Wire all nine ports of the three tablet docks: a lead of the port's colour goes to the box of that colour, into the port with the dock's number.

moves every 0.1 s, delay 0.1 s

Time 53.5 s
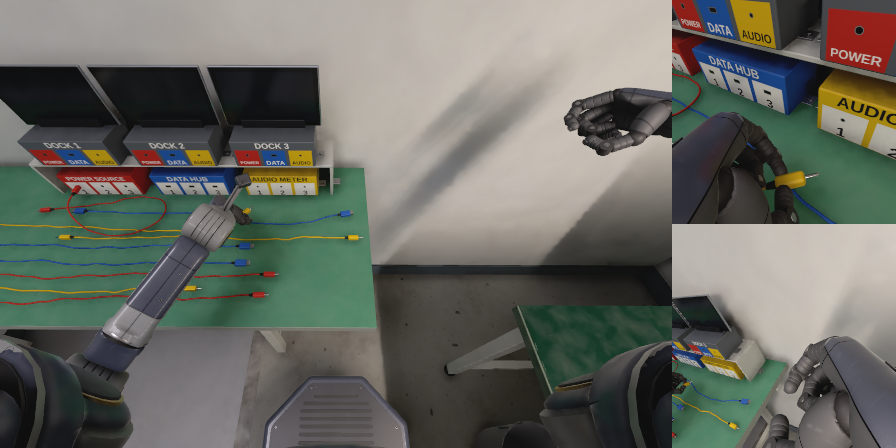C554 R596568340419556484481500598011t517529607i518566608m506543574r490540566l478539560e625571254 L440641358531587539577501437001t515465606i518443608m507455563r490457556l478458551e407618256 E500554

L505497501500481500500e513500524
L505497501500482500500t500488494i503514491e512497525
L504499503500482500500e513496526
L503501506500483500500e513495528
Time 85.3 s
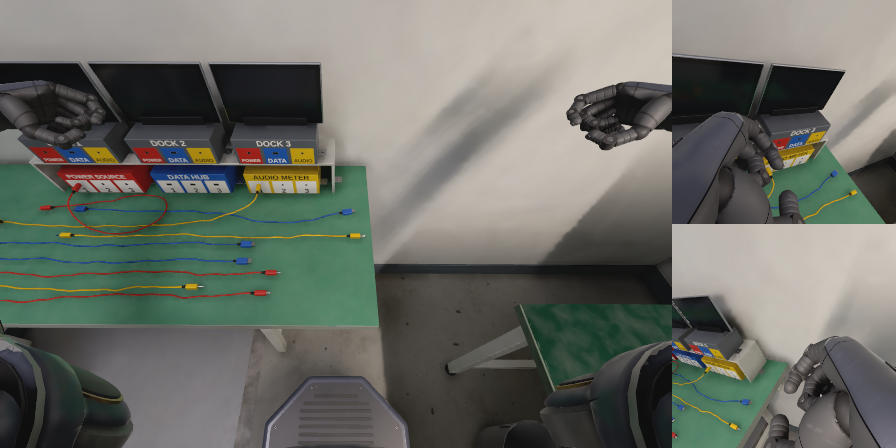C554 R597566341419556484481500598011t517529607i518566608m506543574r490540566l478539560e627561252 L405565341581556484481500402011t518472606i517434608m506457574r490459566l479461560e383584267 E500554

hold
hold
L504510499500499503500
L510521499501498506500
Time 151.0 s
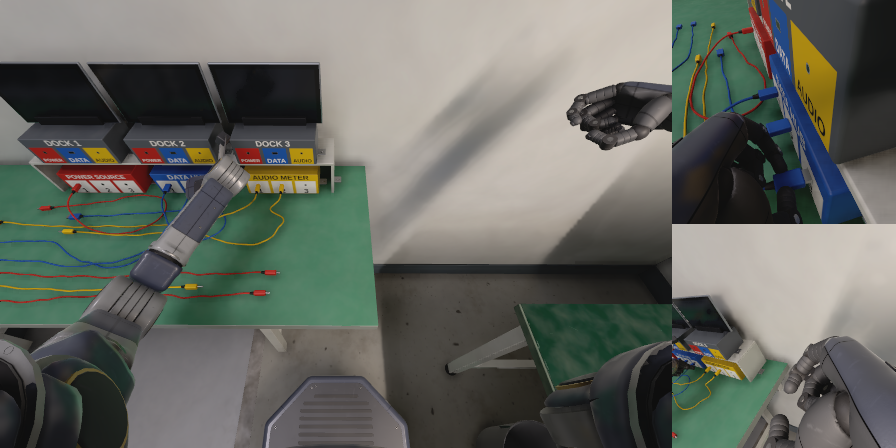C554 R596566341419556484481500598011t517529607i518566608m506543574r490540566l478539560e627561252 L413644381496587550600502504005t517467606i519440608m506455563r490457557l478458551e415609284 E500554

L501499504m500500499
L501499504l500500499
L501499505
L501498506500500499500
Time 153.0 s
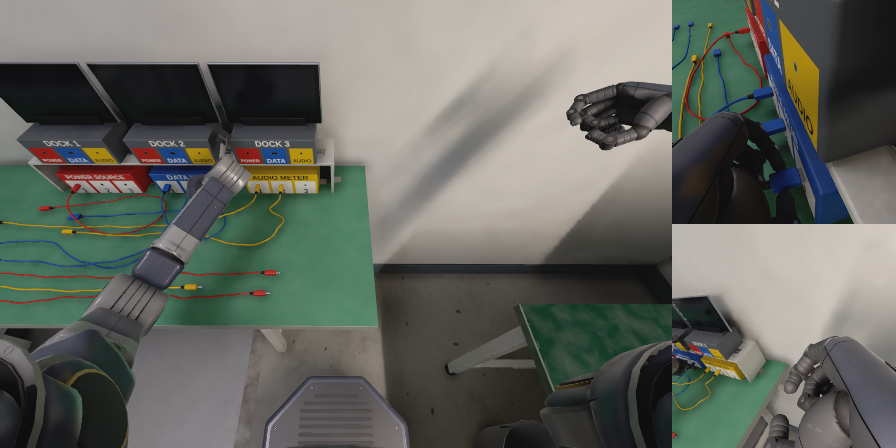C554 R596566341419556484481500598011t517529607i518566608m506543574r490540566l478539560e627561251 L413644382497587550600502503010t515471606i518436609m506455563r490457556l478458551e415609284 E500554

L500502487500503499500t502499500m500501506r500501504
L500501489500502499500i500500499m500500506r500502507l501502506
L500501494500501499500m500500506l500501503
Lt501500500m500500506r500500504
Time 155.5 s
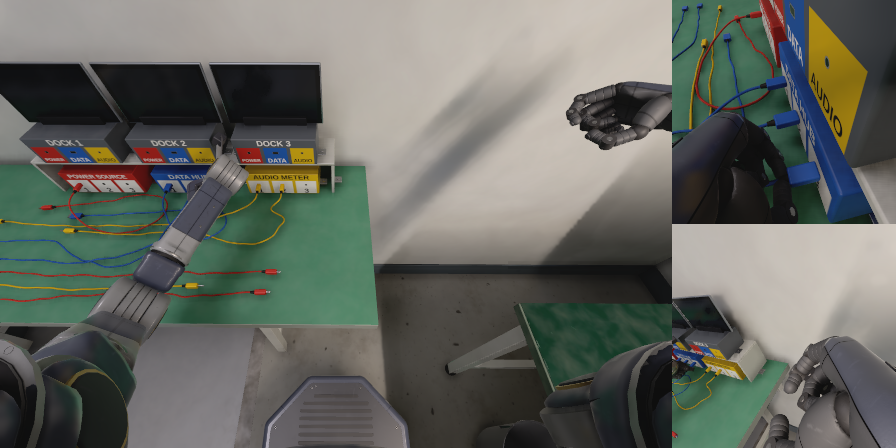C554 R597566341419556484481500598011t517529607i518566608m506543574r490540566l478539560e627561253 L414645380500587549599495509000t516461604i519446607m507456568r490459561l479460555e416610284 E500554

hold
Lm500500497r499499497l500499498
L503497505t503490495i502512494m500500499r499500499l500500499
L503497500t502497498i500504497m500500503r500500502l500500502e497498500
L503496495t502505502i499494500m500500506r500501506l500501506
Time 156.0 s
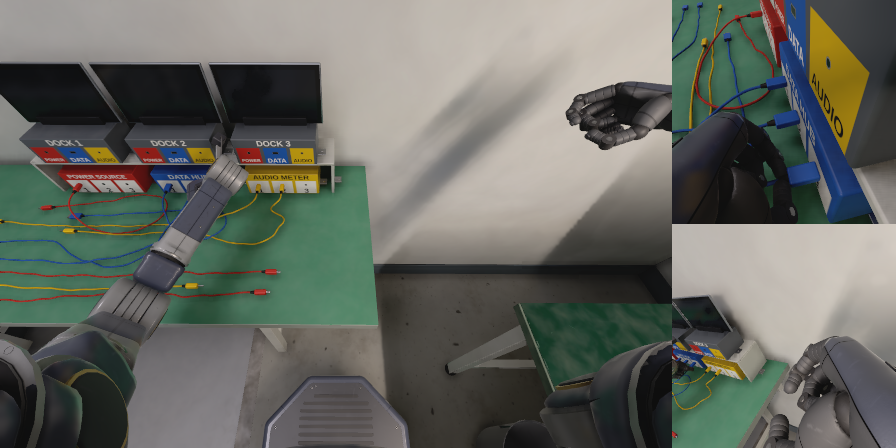C554 R597566342419556484481500598011t517529607i518566608m506543574r490540566l478539560e627561253 L414645380500587550599495509000t516461604i519446607m507456565r490459558l479460552e416611284 E500554

L503493489t501508503i499491501l500501505
L502487482499502500500t501509504i499492501
L500479476500504500500t500504501m500500502r500500502l500500502
L498475473500509500500t500501499i500499500m500500504r500500502
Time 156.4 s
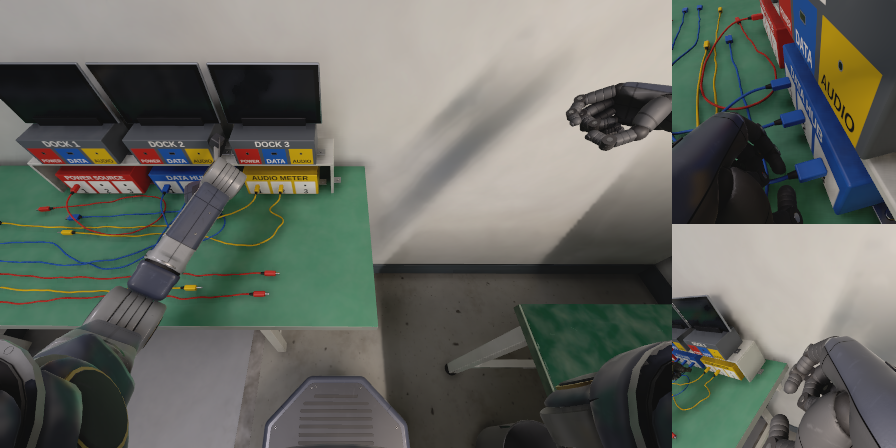C554 R596566341419556484481500598011t517529607i518566608m506543574r490540566l478539560e627561251 L415642375501587550600495507006t518468607i518438608m507456571r490460564l478461558e414612279 E500554

L497476472500514500500r500500502e486508471
L497479472500518500500l501500501e486508467
L497482472500519500500e490509465
L496486473501519500500e495509464
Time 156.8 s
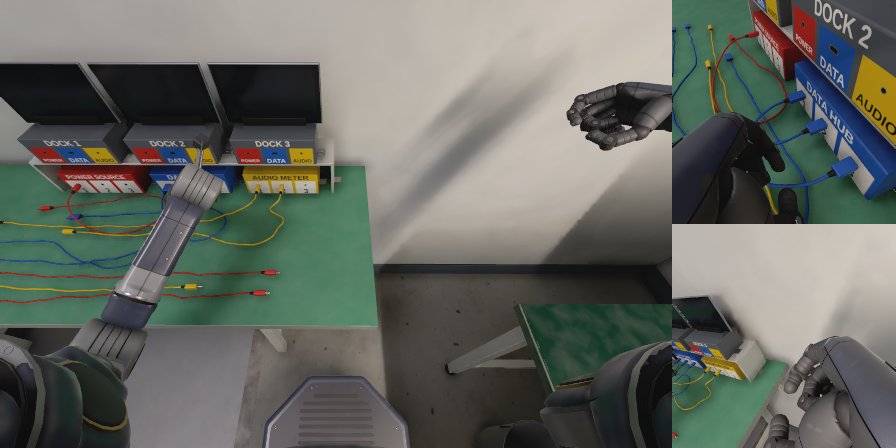C554 R597566341419556484481500598011t517529607i518566608m506543574r490540566l478539560e627561252 L414632363510587549599496487008t518469606i518437608m507456574r490460566l478461559e409616267 E500554

L494491475501518500500
L493496477500518500500
L493500479500519500500
L492501479501519501500e502504467
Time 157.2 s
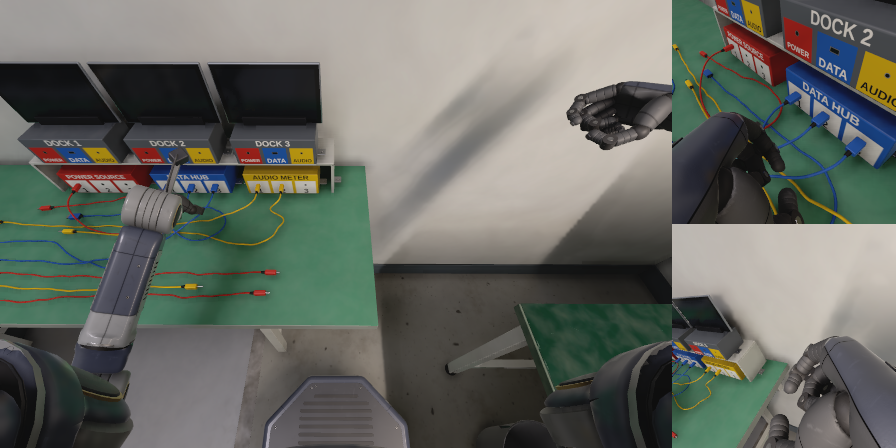C554 R596566341419556484481500598011t517529607i518566608m506543574r490540566l478539560e627561252 L413628352523586545592496460008t518469606i518437608m507456574r490460566l479461560e408620251 E500554

L492501479501519501500
L492502479500518500500
L492502479500518500500
L492502480500519500500
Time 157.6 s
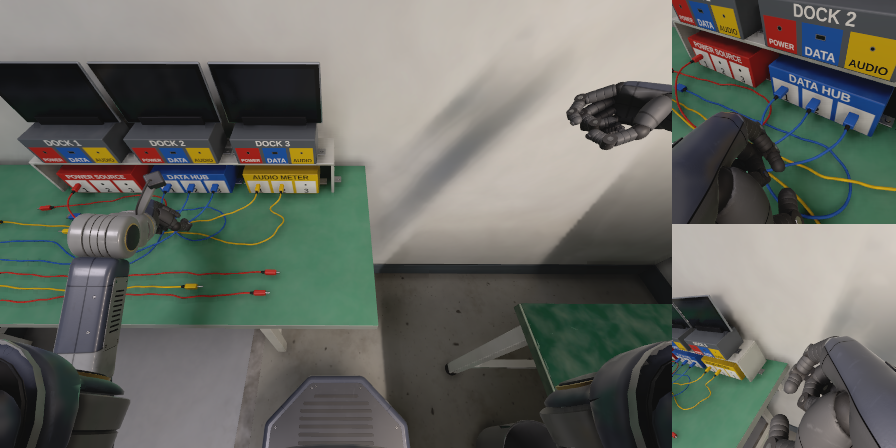C554 R596566341419556484481500598011t517529607i518566608m506543574r490540566l478539560e627561252 L410628343534586538577497436008t518469606i518437608m507456574r490460566l479461560e409621237 E500554

L493502480500519500500
L492502479500519500500
L492502479501519500500e504500489
L493502479501519500500e511506497
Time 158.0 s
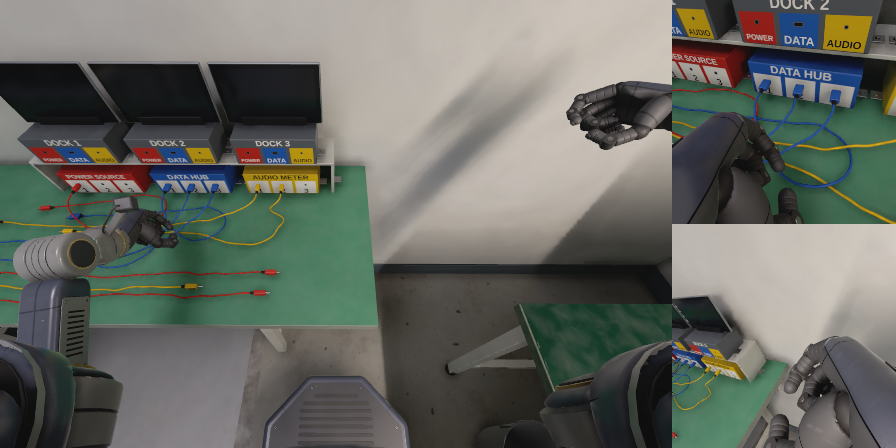C554 R596566341419556484481500598011t517529607i518566608m506543574r490540566l478539560e627561252 L408629336542586528559498419008t518469606i518437608m507456574r490460566l479461560e408619228 E500554

L494501480500519501500e510506503
L494502480500519501500e507505505
L495504479500519500500e506505507
L496509478500518500500e509506507
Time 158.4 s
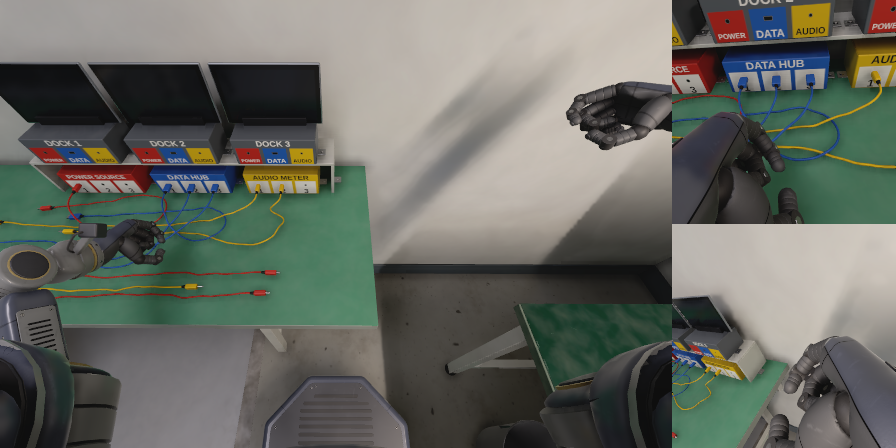C554 R596566341419556484481500598011t517529607i518566608m506543574r490540566l478539560e627561252 L405630326548586516534499406008t518469606i518437608m507456574r490460566l479461560e412622228 E500554

L500516478501517500500e515509507
L503520479501515500500e518510507
L504518483500511501500e517509507
L503513489500506501500e512505505
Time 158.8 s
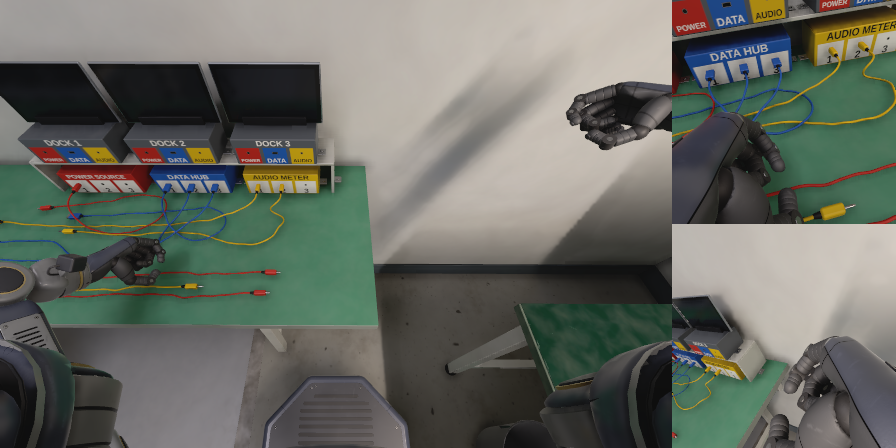C554 R597566341419556484481500598011t517529607i518566608m506543574r490540566l478539560e627561252 L405635317551586505509500400008t518469606i518437608m507456574r490460566l479461560e419625231 E500554

L501506495499503500500e505502502
hold
L500500499500500500500
hold
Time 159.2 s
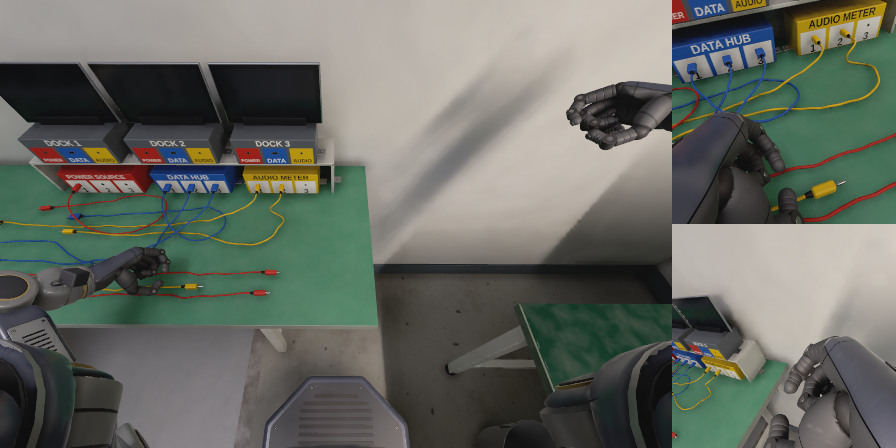C554 R596566341419556484481500598011t517529607i518566608m506543574r490540566l478539560e627561252 L406640313550586500500500400008t518469606i518437608m507456574r490460566l479461560e422627232 E500554

hold
L506506499
L513514499e525509508
L518520499e536511512
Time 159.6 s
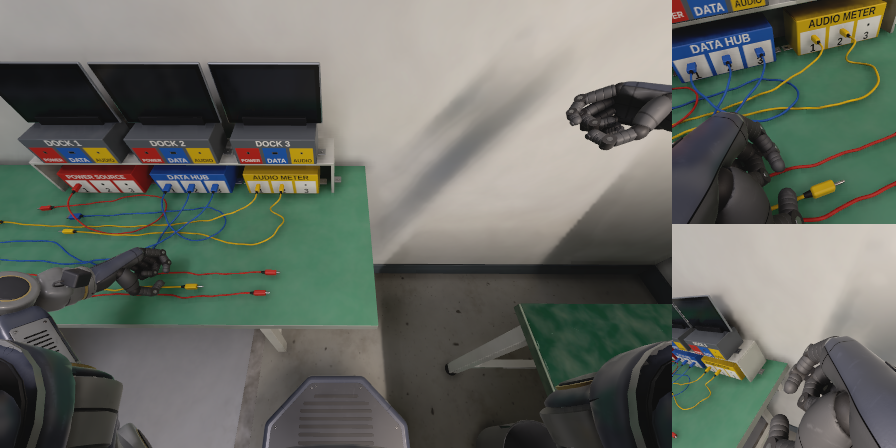C554 R597566341419556484481500598011t517529607i518566608m506543574r490540566l478539560e627561252 L407641313550586500500500400008t518469606i518437608m507456574r490460566l479461560e424627233 E500554

L519523499e537509511
L514519499e528505507
L508513499e517502504
L502507499
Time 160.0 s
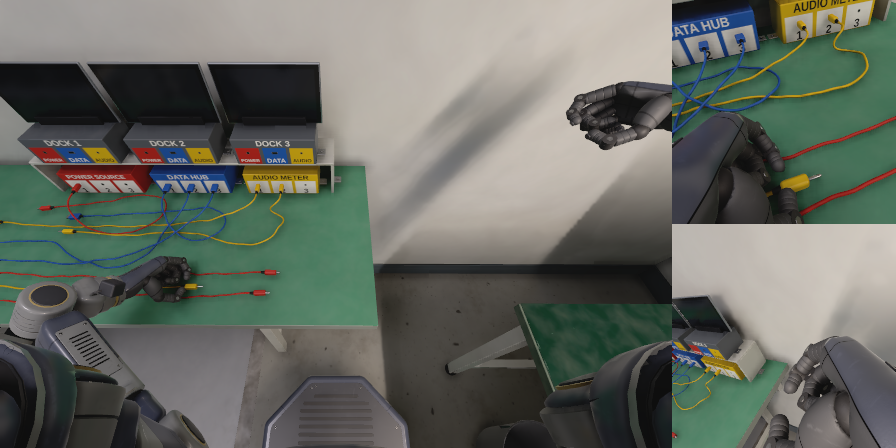C554 R596566341419556484481500598011t517529607i518566608m506543574r490540566l478539560e627561252 L414650313550586500501500400008t518469606i518437608m507456574r490460566l479461560e438631237 E500554

hold
hold
hold
Lt500495500i500505500
L499499499
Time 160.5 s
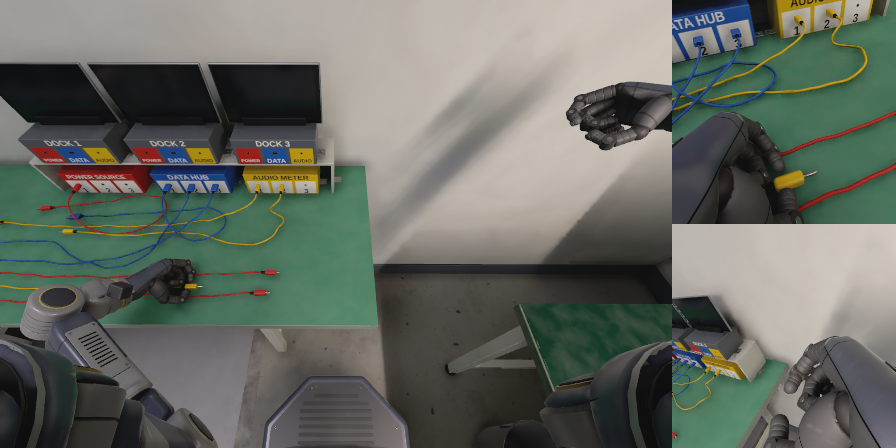C554 R596566341419556484481500598011t517529607i518566608m506543574r490540566l478539560e627561252 L415652313550586500500500400008t518469606i518437608m507456574r490460566l479461560e440631237 E500554

Li501505500
Lt500499500i500503500
Lt500499498i501504498m500500499r500500499l500500499
Lt501494496i502508495m500500497r500500497l500500498
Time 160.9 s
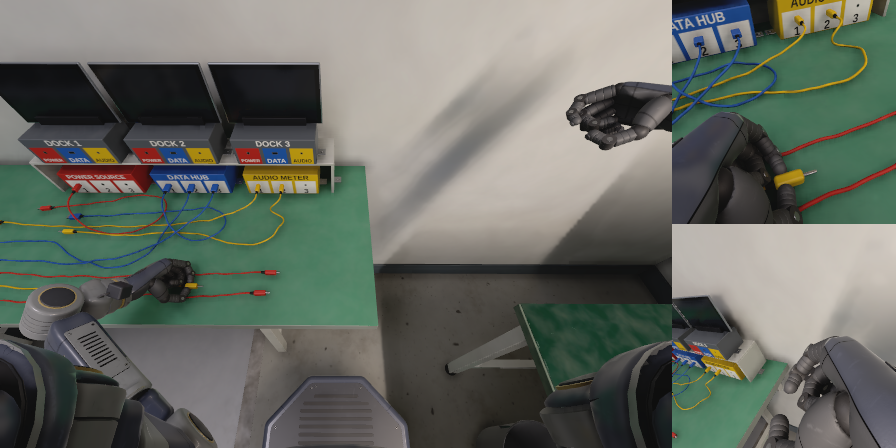C554 R596566341419556484481500598011t517529607i518566608m506543574r490540566l478539560e627561252 L415652313550586500500500400002t518466607i518441608m507456574r490460566l479461560e440631237 E500554

Lt501490494i502511493l501500497
Lm500500497r500500497
Lt501488494i502512494m500500497r500500497l501499497
Lm500500497r500500497
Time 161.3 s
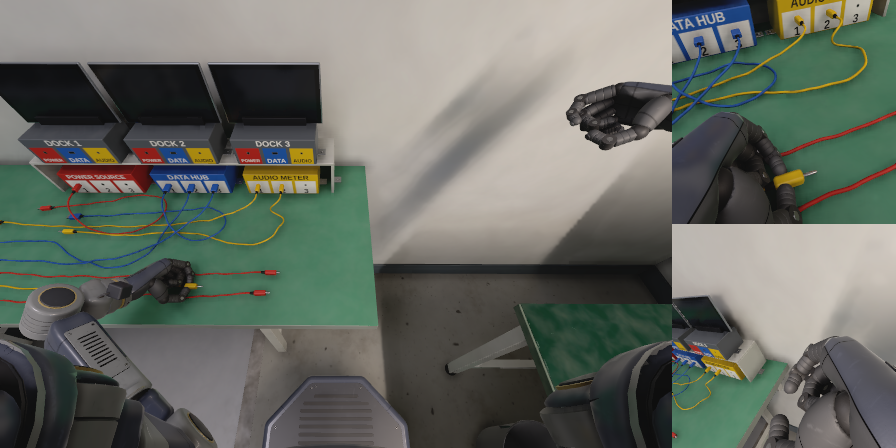C554 R596566341419556484481500598011t517529607i518566608m506543574r490540566l478539560e627561252 L415652313550587500500500400001t518466606i518442607m507456571r490460563l479461557e440631237 E500554

Lm500500497r500500497l500500498
Lm500500497r500500497l500500498
hold
Lm500500497r500499498l500499498
hold
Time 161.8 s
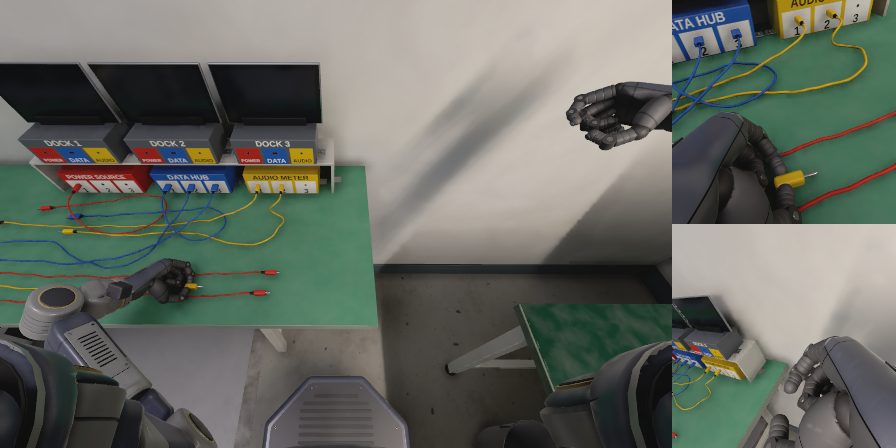C554 R596566341419556484481500598011t517529607i518566608m506543574r490540566l478539560e627561252 L415652313550586500500500400001t518465606i518443608m507456566r490460559l479460553e440631237 E500554

L500494499m500500497r500499498
L500484500e496500504
L501476509500497500500m500499498r499499499l500499499
L504474522500494500500
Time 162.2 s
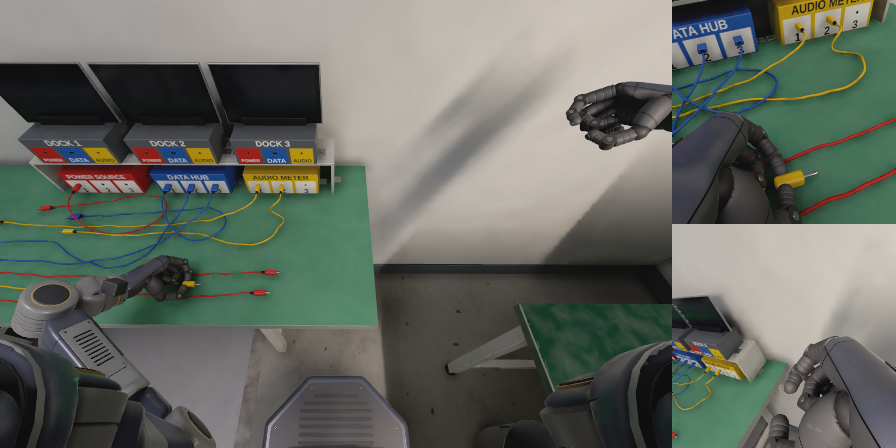C554 R596566341419556484481500598011t517529607i518566608m506543574r490540566l478539560e627561252 L415647313550587501501500400001t518465606i518443608m507456563r490459557l479460552e440631238 E500554

L505477534500491500500
L507482543500488500500r500498499
L509486547500486500500
L512487548501485500500
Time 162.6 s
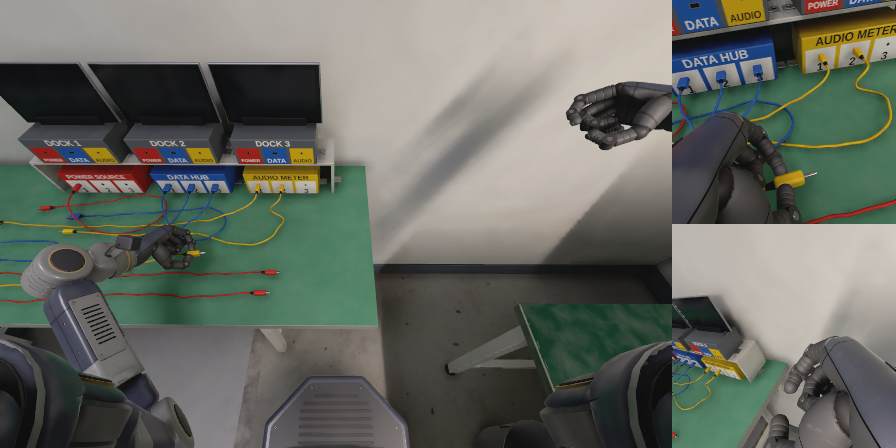C554 R596566341419556484481500598011t517529607i518566608m506543574r490540566l478539560e627561252 L418638330549587507516499401001t518465606i518443608m507455562r490458556l478459551e431630241 E500554

L516489544501484500500
L521491538501482500500
L525494529501481500500
L529498520500481500500
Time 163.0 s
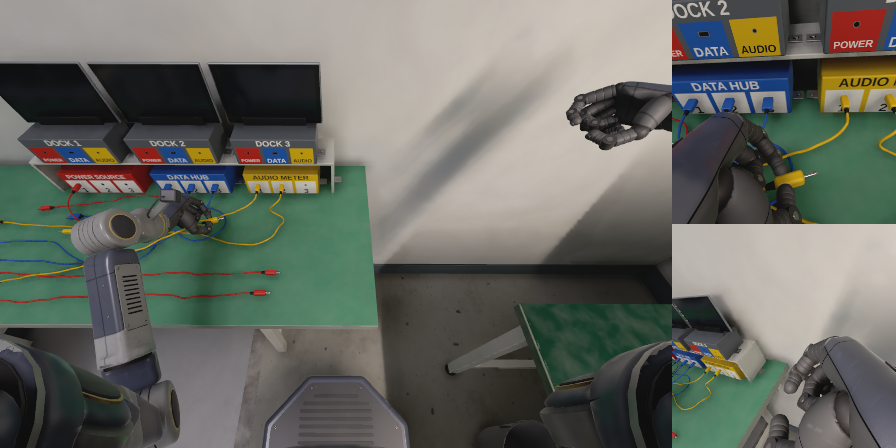C554 R596566341419556484481500598011t517529607i518566608m506543574r490540566l478539560e627561252 L426633349546587519540500408001t518465606i518443608m507455562r490457556l478459551e426628247 E500554

L532500513500481500500
L534502507501481500500
L536503504501482500500
L535503504500482500500
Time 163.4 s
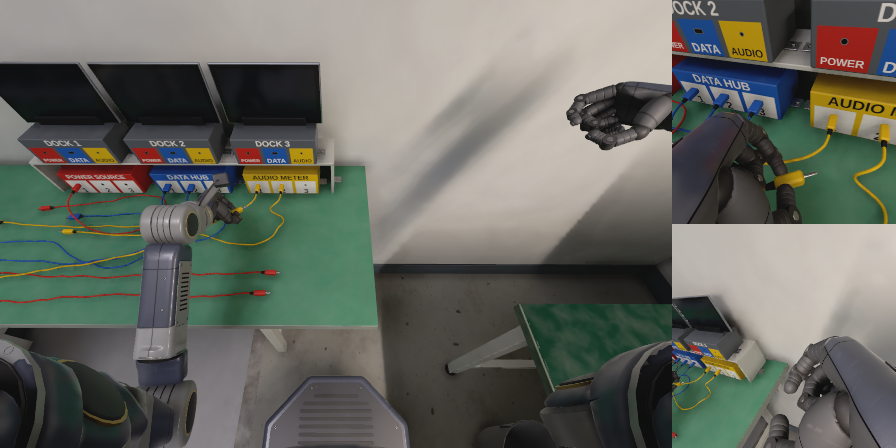C554 R596566341419556484481500598011t517529607i518566608m506543574r490540566l478539560e627561252 L440634354539587532563500423001t517465606i518443608m507455562r490457556l478459551e431630249 E500554

L534503504500481500500e498497517
L534503504500481500500
L534503504500481500500
L535503504500481500500
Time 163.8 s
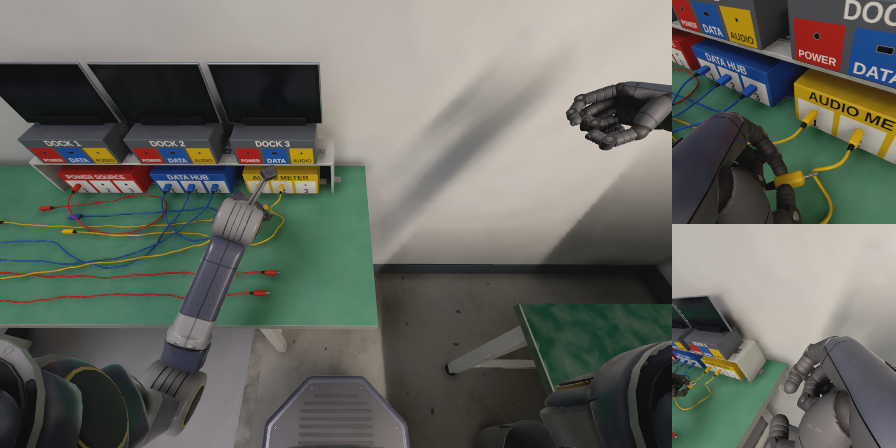C554 R596566341419556484481500598011t517529607i518566608m506543574r490540566l478539560e627561252 L454635357530587540580500440001t517465606i518443608m507455562r490457556l478459551e432629256 E500554

L535503505501482500500
L536503505501482500500
L533504506500482499500
L527504509500483499500
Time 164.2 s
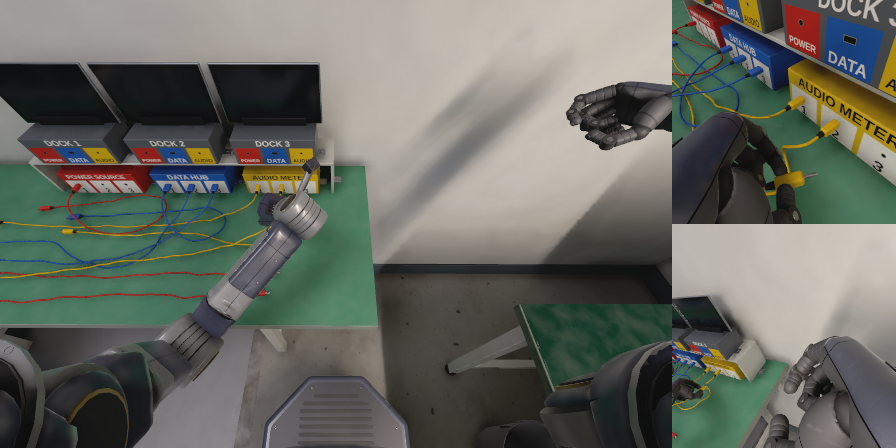C554 R596566341419556484481500598011t517529607i518566608m506543574r490540566l478539560e627561252 L471637360516587548595501468001t517465606i518443608m507455562r490457556l478459551e436624272 E500554

L519506513500485500500
L511507517500487500500
L505508520500488499500
L502508521500489499500
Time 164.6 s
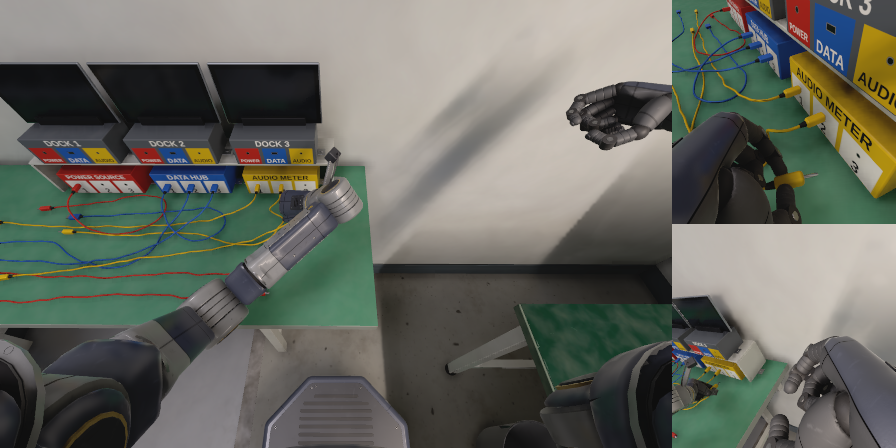C554 R596566341419556484481500598011t517529607i518566608m506543574r490540566l478539560e627561251 L478640366505587550599500490001t517465606i518443608m507455562r490457556l478459551e447617286 E500554

L501508519500491500500e514483519
L500506516500492500500
L499504511500495499500
L499501504500498499500
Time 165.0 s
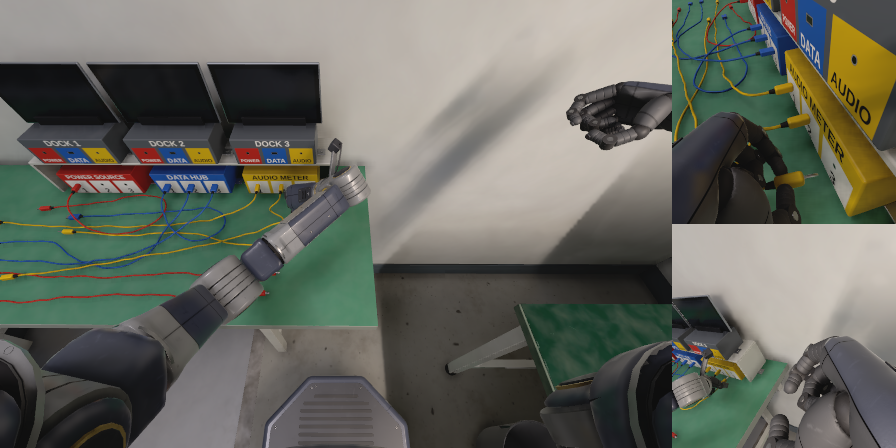C554 R596566341419556484481500598011t517529607i518566608m506543574r490540566l478539560e627561251 L478643374498587550600500503001t517465606i518443608m507455562r490457556l478459551e453610293 E500554

hold
hold
hold
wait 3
L499500501501499500500t503489494i503512492
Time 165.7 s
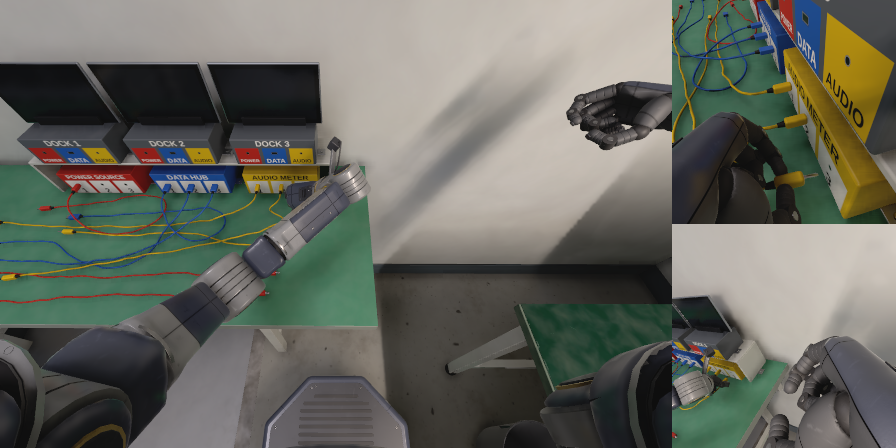C554 R596566341419556484481500598011t517529607i518566608m506543574r490540566l478539560e627561251 L478644375498587550600500505001t517465606i518443608m507455562r490457556l478459551e454609294 E500554

L499500503502498500500
L499500504503498500500
L498500504503498500500
L498500504
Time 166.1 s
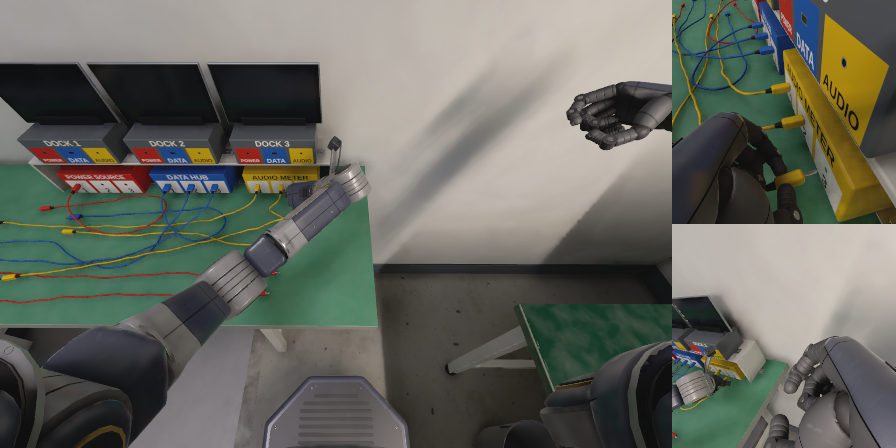C554 R596566341419556484481500598011t517529607i518566608m506543574r490540566l478539560e627561251 L478644376497586551600500506002t518466606i518443608m507455562r490457556l478459551e455609295 E500554

L499499504
L500499504
L500499504
L499498503
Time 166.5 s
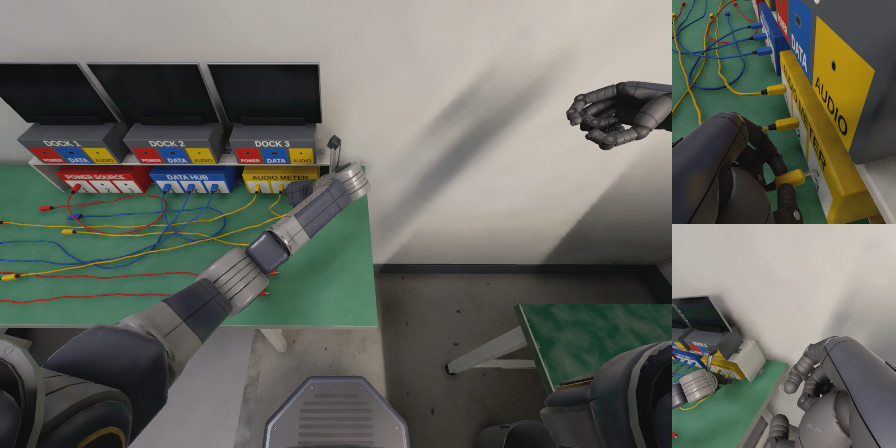C554 R596566341419556484481500598011t517529607i518566608m506543574r490540566l478539560e627561251 L478644379496585553600500508002t518466606i519443608m507455562r490457556l478459551e456608296 E500554

hold
hold
hold
hold
